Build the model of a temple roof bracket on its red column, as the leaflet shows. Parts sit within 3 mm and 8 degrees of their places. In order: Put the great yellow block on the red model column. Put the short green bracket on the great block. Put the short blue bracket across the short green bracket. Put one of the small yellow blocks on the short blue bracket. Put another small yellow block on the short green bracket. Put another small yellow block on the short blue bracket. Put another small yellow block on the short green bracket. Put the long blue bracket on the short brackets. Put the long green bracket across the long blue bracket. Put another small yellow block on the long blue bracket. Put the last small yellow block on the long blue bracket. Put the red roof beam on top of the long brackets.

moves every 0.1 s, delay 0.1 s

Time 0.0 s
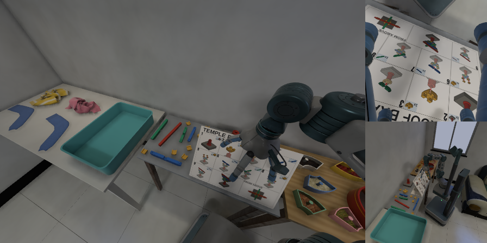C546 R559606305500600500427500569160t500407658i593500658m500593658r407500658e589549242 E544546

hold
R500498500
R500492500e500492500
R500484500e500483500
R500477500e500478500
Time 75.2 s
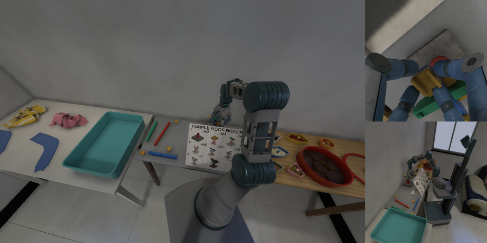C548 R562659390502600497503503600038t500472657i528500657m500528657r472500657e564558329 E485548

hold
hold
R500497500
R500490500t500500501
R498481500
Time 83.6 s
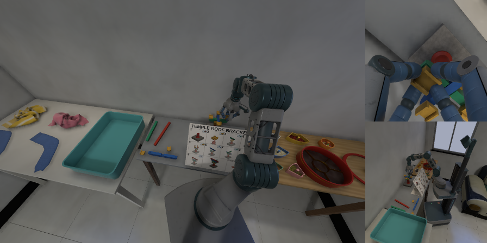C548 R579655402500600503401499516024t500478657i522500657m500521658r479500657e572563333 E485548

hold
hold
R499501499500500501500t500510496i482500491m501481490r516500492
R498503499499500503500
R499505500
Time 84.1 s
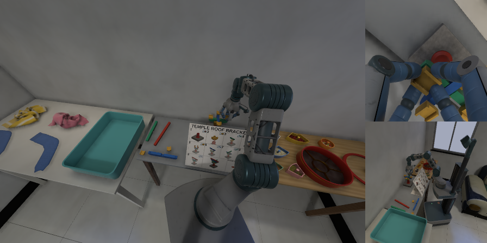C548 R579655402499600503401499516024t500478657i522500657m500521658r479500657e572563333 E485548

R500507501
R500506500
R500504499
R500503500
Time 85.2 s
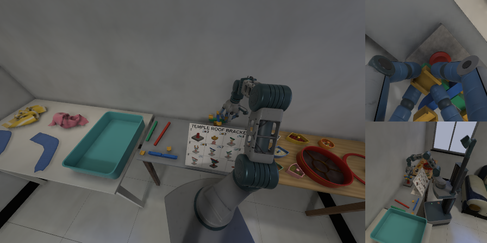C548 R578658402497600502401497516026t500477657i523500657m500522658r478500657e573564335 E485548

Rt500495500i505500500m500505500r495500500
Rt500491500i509500500m500510500r491500500
Rt500493500i507500500
Rm500505500r495500500
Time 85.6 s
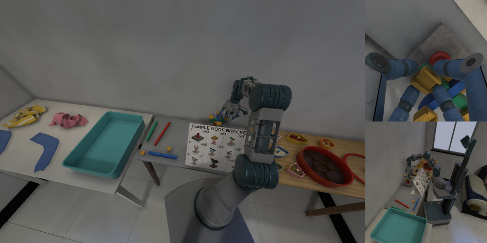C548 R578658402497600502401497516039t500470657i529500657m500529658r471500657e573564335 E485548

hold
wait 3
R500499500
R500494500
R499487500
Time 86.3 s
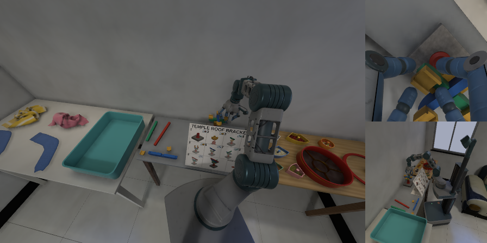C548 R578658402497600502401497516045t500468657i532500657m500532658r468500657e573564335 E485548

R497477500
R491471500500499500500e497495492
R476475502500497500500
R461485503499495500500
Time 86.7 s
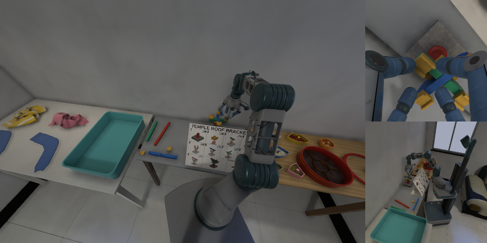C548 R575648402497600503401497515045t500468657i532500657m500532658r468500657e572562332 E485548

R450495505499494500500
R446502505500493499500
R446505505500493499500
R445507505500492500500
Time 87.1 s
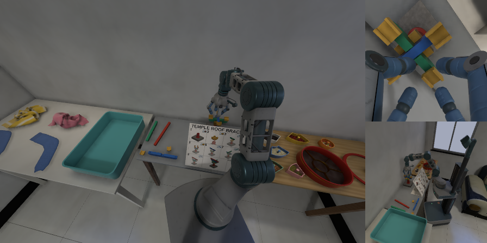C548 R555646403498600502400498506045t500468657i532500657m500532658r468500657e563560333 E485548

R445508504500492500500
R446508501500492500500
R447508497500491500500
R447508493500491500500
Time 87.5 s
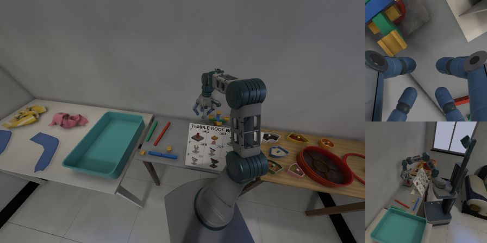C548 R531649404498600502400498494045t500468657i532500657m500532658r468500657e552561337 E485548

R448508488500491500500e478504501
R449508484500491500500
R452508479500491500500
R453508474500491500500
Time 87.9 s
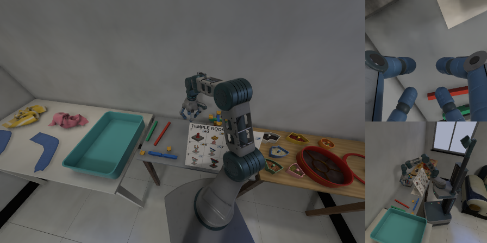C548 R509653398499600501402499481045t500468657i532500657m500532658r468500657e542562338 E485548

R456508469500491500500
R459508465500491500500
R462508462499491500500
R465507459499491500500
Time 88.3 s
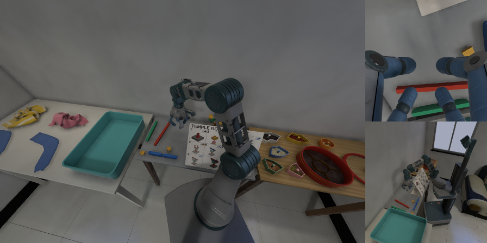C548 R491657384499600501405499468045t500468657i532500657m500532658r468500657e534560334 E485548

R467507458500491500500
R468508457500491500500
R468511457499492500500
R469515459499492500500e484505491
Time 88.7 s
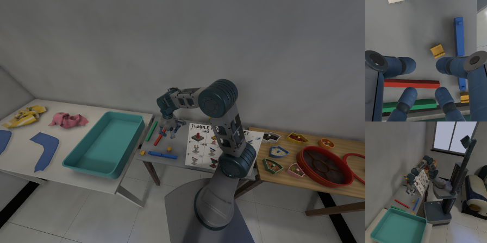C548 R477660366499600501410500456045t500468657i532500657m500532658r468500657e528559328 E485548

R474525464499492500500
R478535470500493500500
R484543479499494500500
R490545487499494500500
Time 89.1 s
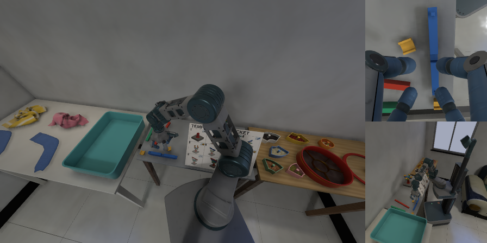C548 R467672351500600500415500447045t500468657i532500657m500532658r468500657e519562325 E485548

R497539494500496500500
R499528498
R500515500500499501500
hold
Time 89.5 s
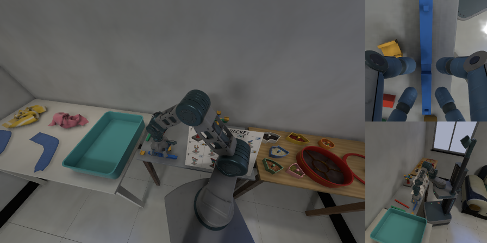C548 R465687349501600500418500443045t500468657i532500657m500532658r468500657e510569327 E485548

R501501500
R500500500
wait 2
R499503500
R499507500
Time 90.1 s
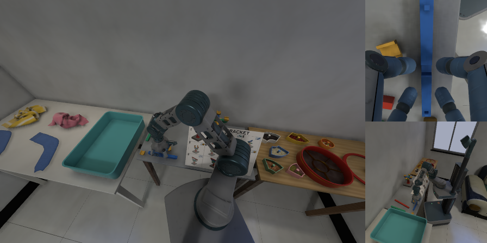C548 R465688349500600500418500442045t500468657i532500657m500532658r468500657e509569328 E485548

R499512500501500500500
R499515500
R500515499
R500512500
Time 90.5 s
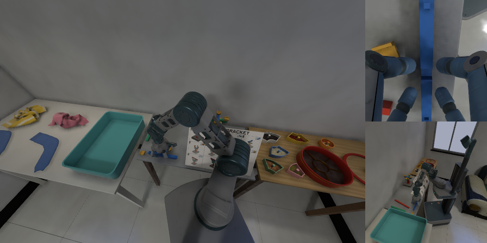C548 R465692349500600500418500442045t500468657i532500657m500532658r468500657e507572329 E485548

R500507500
R500503500
R500501500
hold
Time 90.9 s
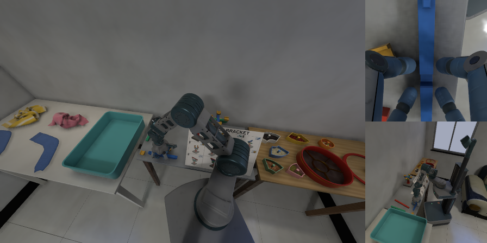C548 R465696349500600500418500442045t500468657i532500657m500532658r468500657e505574329 E485548

hold
Rt500511500i488500500m500487499r512500500
hold
Rt500511500i489500500m500489500r511500500
Rt500501500i499500500m500499500r501500500
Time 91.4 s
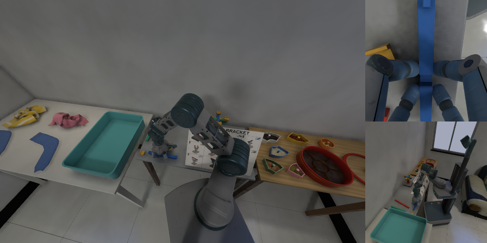C548 R465696349500600500418500442029t500476658i524500658m500524658r476500658e505574329 E485548

Rt500503498i493500496m500493496r507500496
Rt500508495i486500492m500486492r514500492
Rt500512494i481500490m500481490r519500490
Rt500511495i483500492
Rm500483492
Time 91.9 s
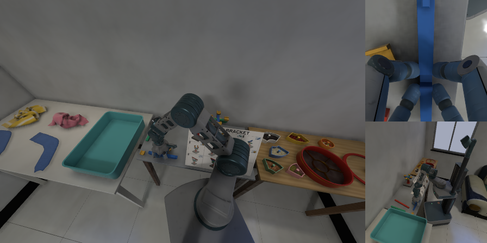C548 R465696349500600500418500442026t500477656i522500657m500522657r477500657e505574329 E485548

hold
Rr517500492
hold
R500496500
R500490500
R501482504
R501472511
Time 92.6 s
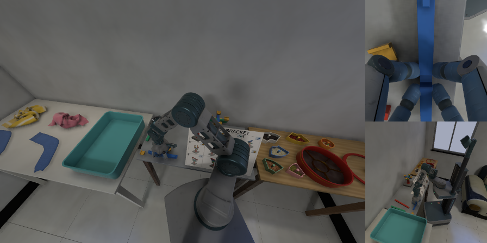C548 R465693349500600500418500442026t500477656i522500657m500522657r477500657e506573329 E485548

R502469524
R503472538e513497512
R505479547e509504518
R507483551e507507521
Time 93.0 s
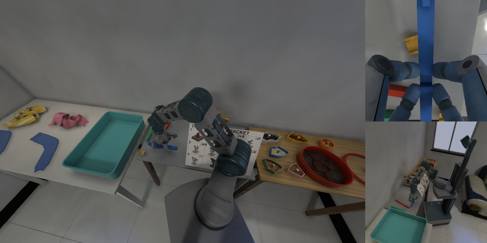C548 R466681361500600500418500442026t500477656i522500657m500522657r477500657e511569331 E485548

R512485550
R520484547500500500500
R529482541
R536480534
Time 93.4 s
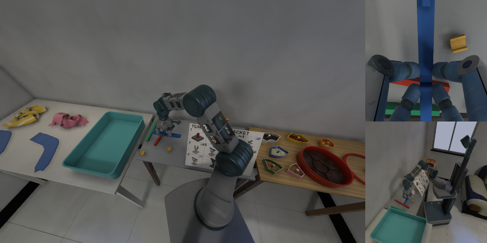C548 R472675382500600500419500442026t500477656i522500657m500522657r477500657e516571339 E485548

R542480526
R546480520
R548480515
R549479511
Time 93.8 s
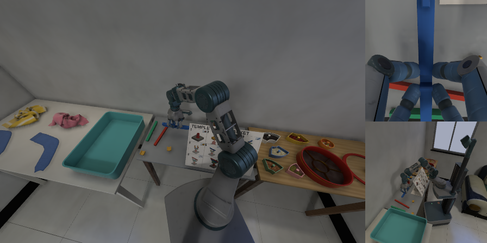C548 R490666393500600500419500442026t500477656i522500657m500522657r477500657e527567342 E485548

R550479509
R550480507
R550481507
R550481506
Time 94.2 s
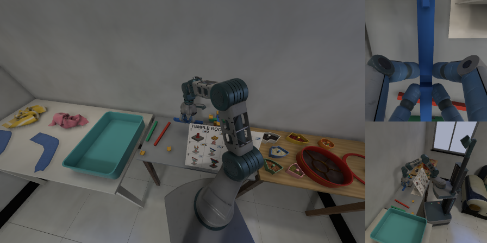C548 R511657397500600500419500442026t500477656i522500657m500522657r477500657e540563338 E485548

R550481506e527497490
R551480506
R551480507
R550480507
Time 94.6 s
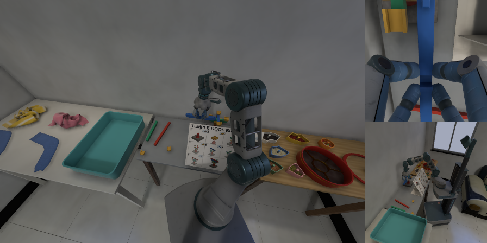C548 R533649400500600500419500442026t500477656i522500657m500522657r477500657e551560335 E485548

R550482507
R551484506
R548492506
R542504506
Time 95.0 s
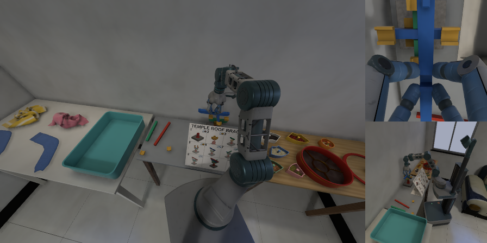C548 R554641403499600500419500442026t500477656i522500657m500522657r477500657e560559333 E485548

R530515504
R515521502
R504519500
R500510500
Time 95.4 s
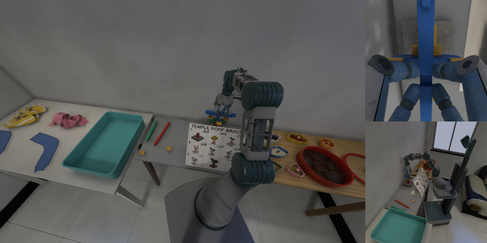C548 R565648404499600500419499442026t500477656i522500657m500522657r477500657e565562335 E485548

hold
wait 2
R499500500
R498501500
R498502500
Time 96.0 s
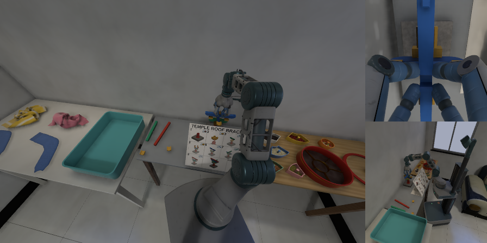C548 R565650404500600500419500442026t500477656i522500657m500522657r477500657e565562336 E485548

R498503500
R499504500
R499505500
R500505499
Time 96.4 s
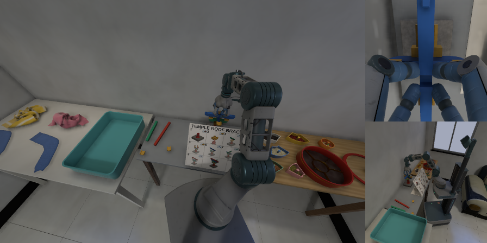C548 R564651404500600500419500442026t500477656i522500657m500522657r477500657e565562336 E485548

R500505499
Ri484500493m499483492
R500501500499500500500m499483492
Rm499483492
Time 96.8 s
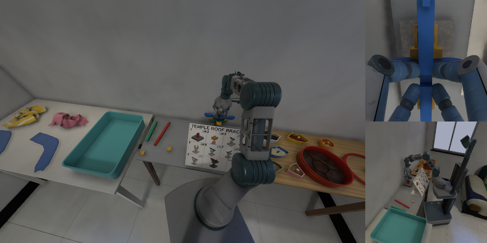C548 R564653404500600500419500442026t500477656i522500657m500522657r477500657e565563336 E485548

Rm499483492
Rm499483492
Rm499483492
Rm499483491
Rt500505498i492500496m499491496r509500496
Rt500501500i501500500m500500501r499500500
Rt500498500i502500500m500502500r498500500
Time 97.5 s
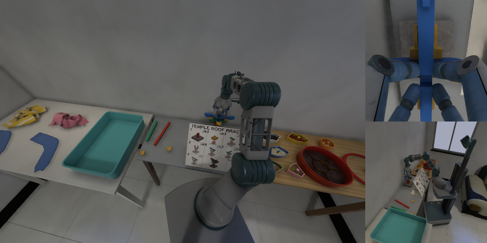C548 R564653404500600499419499442026t500477657i522500657m500522657r477500657e565563337 E485548

Rt500496500i504500500m500504500r496500500
Rt500492500i508500500m500508499r493500500
Rt500491500i509500500m500509500r492500500
Rt500495500i506500500m500506500r494500500
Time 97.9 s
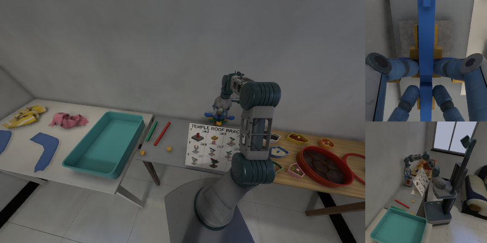C548 R564653404500600499419499442038t500471657i528500657m500528657r472500657e565563337 E485548

Rr497500500
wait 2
R499497500
R500490500
R499482499
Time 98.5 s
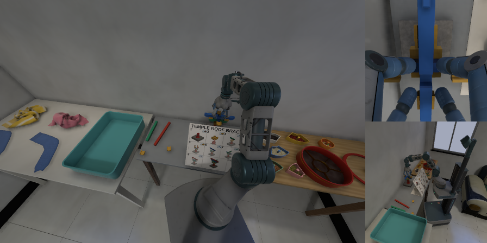C548 R564653404500600499419499442045t500468657i532500657m500532657r468500657e565563337 E485548

R497475498
R487478493
R473490485e493493485
R460503479
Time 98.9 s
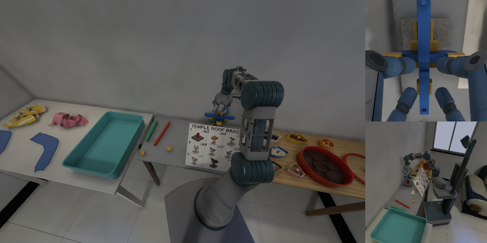C548 R562644403500600500418500442045t500468657i532500657m500532657r468500657e564560333 E485548

R454511478
R450515483
R447517490
R446518497
